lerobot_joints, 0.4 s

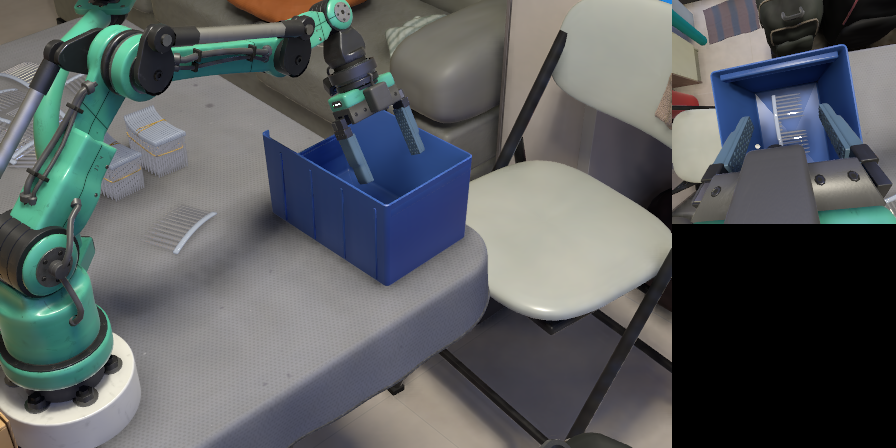R joints -54 48 109 -32 93 97, 324 293 121, 39 -35 -85, -68 -73 -1, 76. Camera 362 -712 783, -8 79 -60, 100 8 -3
{"j1.pos": -54.5, "j2.pos": 47.9, "j3.pos": 108.9, "j4.pos": -31.6, "j5.pos": 93.3, "j6.pos": 96.5, "grip.pos": 100}

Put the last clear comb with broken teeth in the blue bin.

{"j1.pos": -52.8, "j2.pos": 26.3, "j3.pos": 105.2, "j4.pos": -26.9, "j5.pos": 74.9, "j6.pos": 94.3, "grip.pos": 100}
